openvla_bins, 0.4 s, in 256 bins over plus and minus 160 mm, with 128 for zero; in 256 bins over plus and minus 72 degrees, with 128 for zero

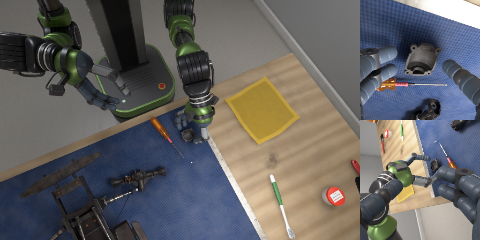R -150 -55 542, 72 54 44, -68 39 63, 40, tips 0 -29 145, 12 28 147, -12 28 147. L 30 40 730, -22 56 80, 64 70 -31, 52, tips 0 35 145, 12 -34 147, -12 -34 147. Camera 722, 6 -36 -93

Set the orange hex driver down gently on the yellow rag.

128 128 128 128 128 128 80 128 128 128 128 128 128 128 128 128 128 120 107 128 117 122 76 128 127 128 128 129 128 128 129 128
